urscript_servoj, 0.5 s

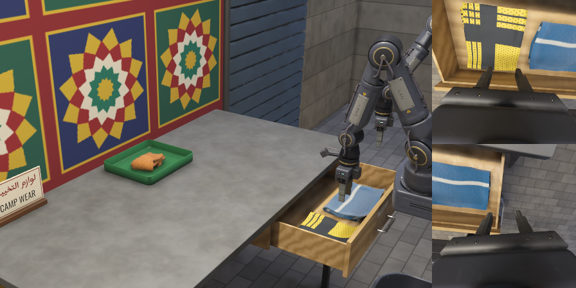R joints 13 23 16 131 -47 37 30, 329 -208 850, 0 0 -100, 22 -98 0, 50. L joints -17 29 -31 136 -18 15 7, 300 243 810, 0 -1 -100, 1 -100 1, 50. Torso joints 489. Base. Camera -246 1898 1714, 51 -77 -39, -83 -55 1
servoj([0.2218, 0.4013, 0.2761, 2.2899, -0.8169, 0.6465, 0.5218]) # right
rq_move(138) # right
servoj([-0.2978, 0.5066, -0.5426, 2.3792, -0.3142, 0.2699, 0.1277]) # left
rq_move(138) # left
set_torso([0.489])
set_base([0.000, 0.000, 0.0000])

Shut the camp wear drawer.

servoj([0.3173, 0.3129, 0.3365, 2.2680, -0.7197, 0.7152, 0.2354]) # right
servoj([0.0507, 0.3795, -0.6010, 2.4231, -0.4396, 0.3079, -0.1686]) # left
rq_move(201) # left
set_base([0.000, 0.000, -0.0001])
